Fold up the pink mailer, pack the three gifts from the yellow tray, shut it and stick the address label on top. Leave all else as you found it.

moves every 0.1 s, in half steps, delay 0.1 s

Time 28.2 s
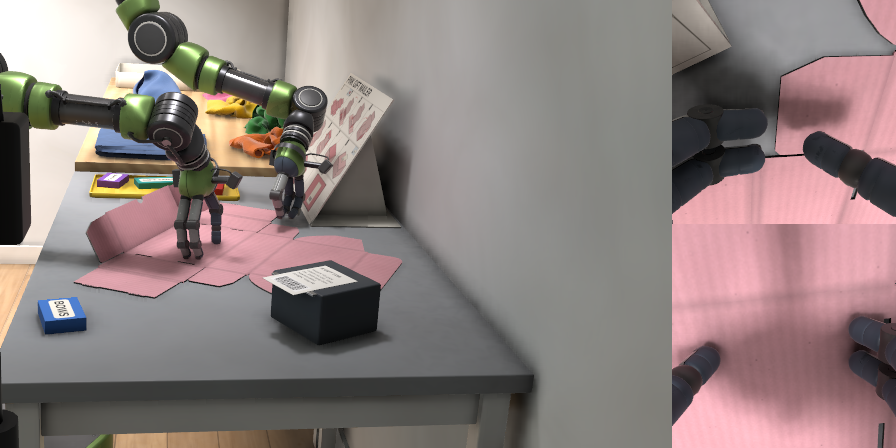C517 R445625622514599494471498404080t500451645i512547647m488548646e347557612 L477626672494598480471479407020t500519629i512482631m488482631e406545711

L498532482
L495518477
L496506478
L494504481
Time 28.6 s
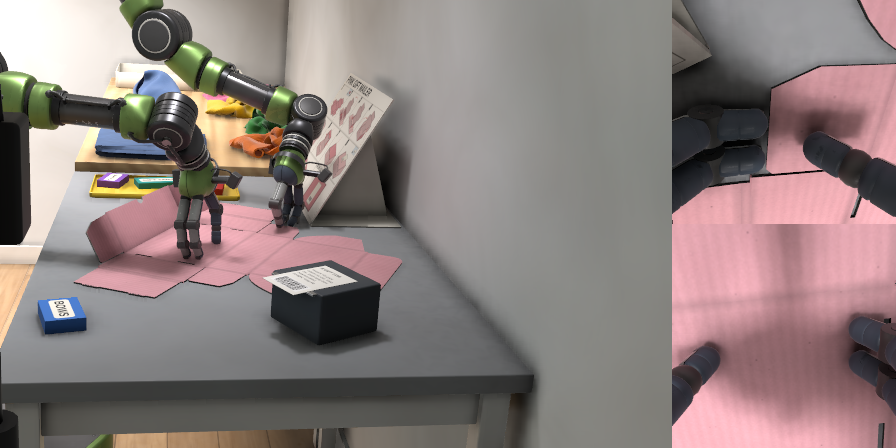C517 R445625622514599494471498404080t500451645i512547647m488548646e347557612 L476630669494598480471479407020t500519629i512482630m488482630e408543710

L496502488
L497498490
L496488492
L497476490
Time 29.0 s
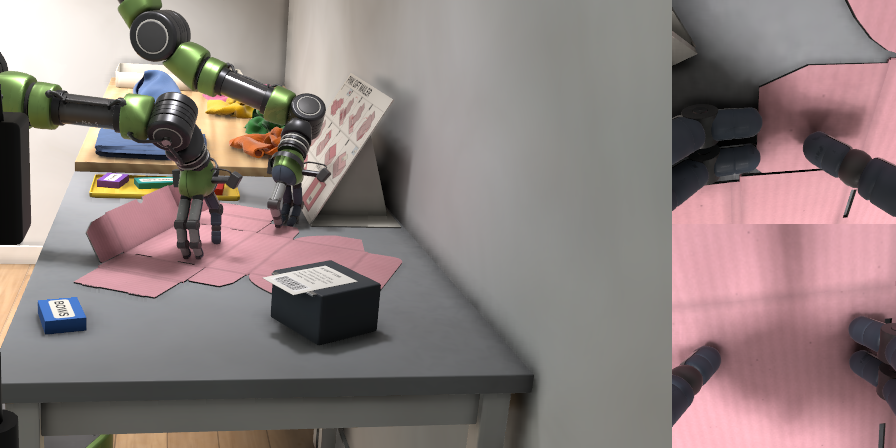C517 R445625622514599494471498404080t500451646i512547647m488549646e347557612 L476629668494598480471479406023t500519629i512479632m488479632e407544709

L495462487i500504499m500504499
L494454481i500505498
L489450470i500506498m500506498
L486450461i500507497m500507497
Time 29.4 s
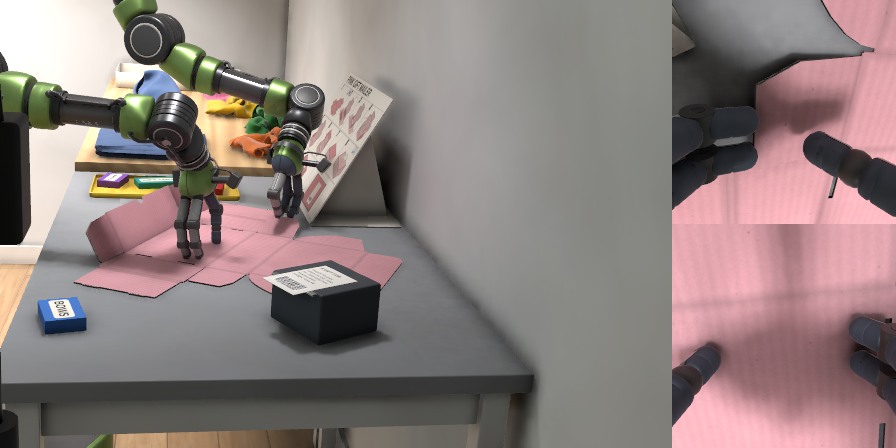C517 R445625622514599494471498404080t500451646i512547647m488549646e347557612 L476622666494598480471479406024t500519629i512478632m488478632e403546709

L484452447i500508497m500508497
L479460436i500508497
Rm500500502 L476474427492500504500m500507498
L474490423481500506500i500504500m500504500
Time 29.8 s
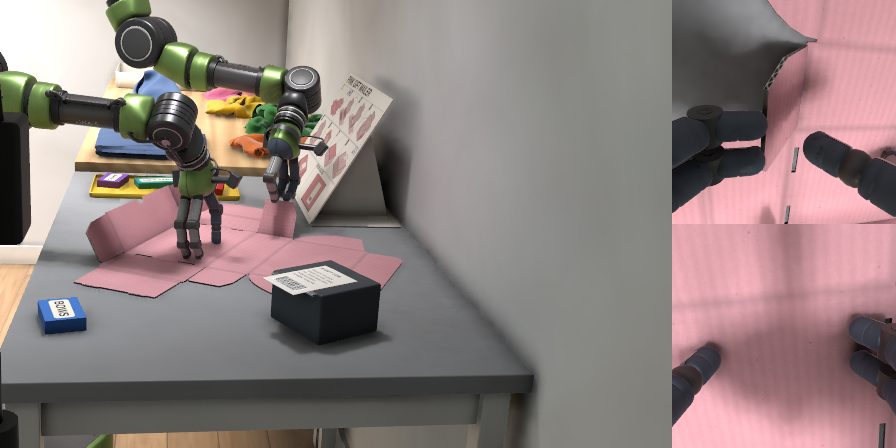C517 R445625622514599494471498404080t500451646i512547647m488548646e347557612 L473613658494598480471479407017t500519629i512485628m488485627e400548707

L474506426468500507500i500501502m500501502
L476518429462498505500i500498503m500498503
Rm500501501 L478530438457496502500i500496504m500496504
L482538446458492497500i500495502m500495503
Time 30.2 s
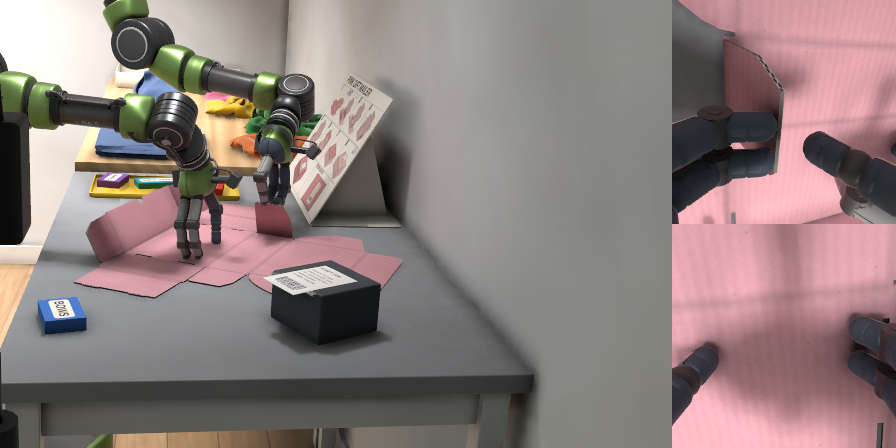C517 R445625621513599493471498404080t500450646i512547647m488548647e347557612 L469615645492592462473461412016t500519629i512486630m488486629e399548706

L486542458459492496500i500496501m500496503
L489546468462490495500m500496502
L493544478468492497500
Rm500501501 L495532487475492497500m500497501
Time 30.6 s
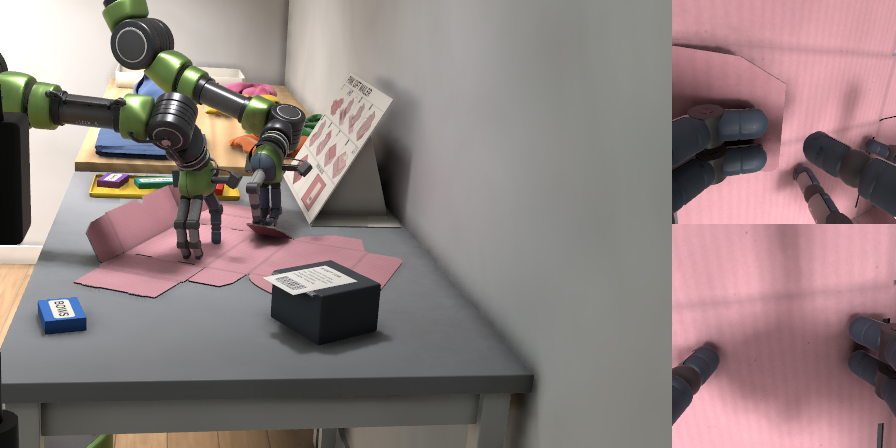C517 R445625621514599494471498404080t500450646i512547647m488548646e347557612 L467622639496581442476443421020t500519629i512482631m488483631e399548706

L499486494491496499500
L498438499507502500500
Rt500497501 L498402510519506501500
L494388530526506501500m500499500
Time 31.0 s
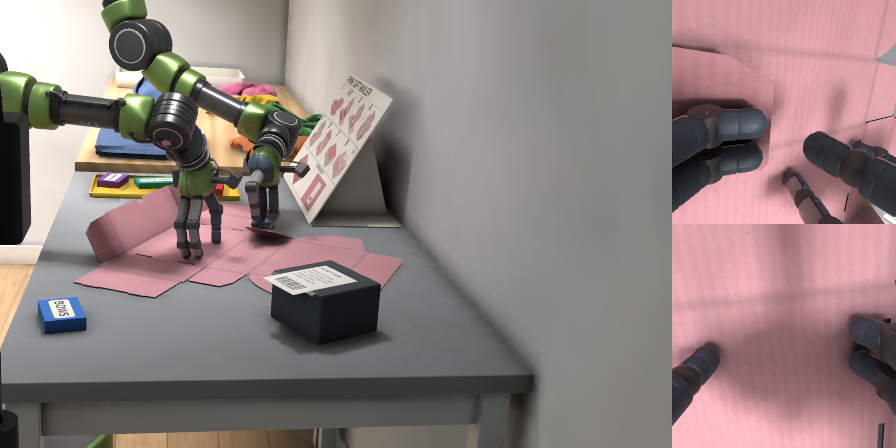C517 R445625622514599494471498404080t500450646i512547647m488548646e347557612 L467615638497581442475443422021t500519629i512482631m488481632e395550707

L491412562528506502500m500501499
L485452597528504502500
L481490624525504503500
Rm500501502 L480508635523502502500
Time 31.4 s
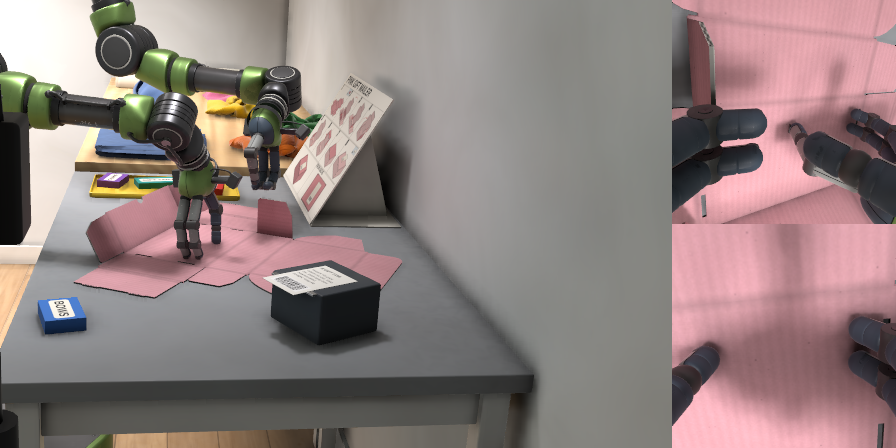C517 R445625622514599494471498404080t500450646i512547647m488548646e347557612 L464604652495589455474456414021t500519629i512482631m488481631e388553711

L481514638522502501500
Rt500498500 L481516638523502499500
L479516637524504500500
L479516637524504500500
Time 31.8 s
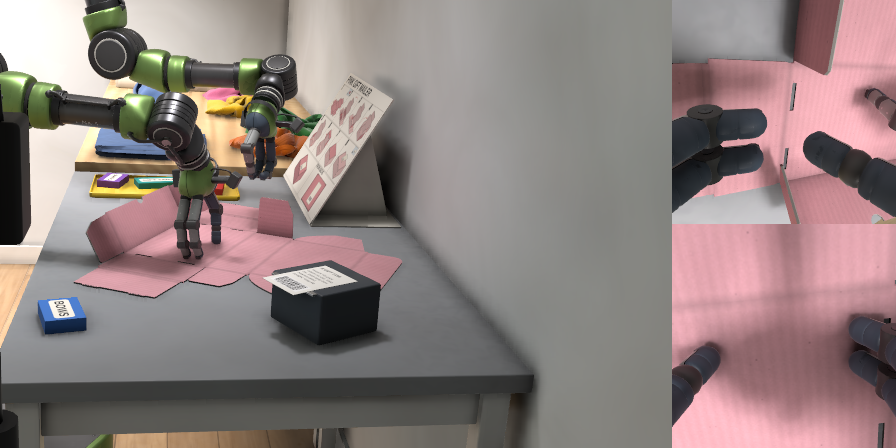C517 R445625622514599493471498404080t500451645i512547647m488548647e347557612 L461607676495594467473467410021t500519629i512482631m488481631e383556717

L482526634523504502500
L485544626520502502500
Rm500501501 L490574601516502502500
L496606568
